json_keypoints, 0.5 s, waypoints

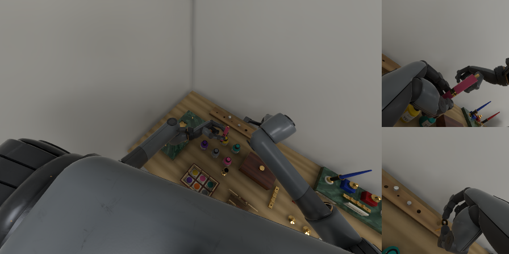R 509 -161 151, -1 0 -100, 96 -28 -1, 4, tips 17 30 108, 25 58 109, 6 44 71, -13 40 63. L 440 -12 143, -17 -98 -1, -98 17 -1, 8, tips 17 -34 123, 25 -59 125, 6 -59 124, -14 -42 56. Base. Head 20 60. Camera 112 23 728, 47 17 -87, 34 -94 0
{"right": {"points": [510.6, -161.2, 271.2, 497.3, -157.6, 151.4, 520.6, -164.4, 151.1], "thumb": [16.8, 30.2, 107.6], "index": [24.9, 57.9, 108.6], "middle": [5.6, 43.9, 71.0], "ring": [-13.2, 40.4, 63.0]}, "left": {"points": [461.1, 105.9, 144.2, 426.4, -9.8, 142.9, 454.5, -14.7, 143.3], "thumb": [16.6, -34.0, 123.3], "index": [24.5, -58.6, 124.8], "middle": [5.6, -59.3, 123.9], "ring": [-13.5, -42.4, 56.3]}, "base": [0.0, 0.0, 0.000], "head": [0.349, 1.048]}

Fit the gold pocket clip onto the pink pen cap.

{"right": {"points": [454.3, -72.4, 332.9, 437.9, -72.7, 213.5, 459.9, -72.2, 212.5], "thumb": [17.1, 31.3, 107.0], "index": [25.0, 57.0, 108.3], "middle": [5.6, 43.9, 70.9], "ring": [-13.2, 40.4, 62.9]}, "left": {"points": [461.2, 105.9, 144.1, 430.8, -10.6, 142.8, 450.5, -14.0, 143.1], "thumb": [19.6, -55.4, 114.7], "index": [23.6, -45.9, 120.1], "middle": [5.6, -49.7, 120.1], "ring": [-13.3, -41.6, 56.8]}, "head": [0.347, 1.046]}
